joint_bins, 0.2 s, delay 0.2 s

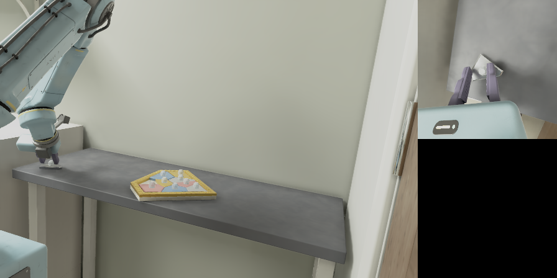R joints 16 40 48 137 -146 40 -67, 487 176 26, 54 24 -81, 39 -92 0, 28. Torso joints 424. Camera -265 -555 329, 93 31 -20, 34 -94 9

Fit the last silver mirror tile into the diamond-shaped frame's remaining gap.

128 128 128 128 128 128 128 0 128
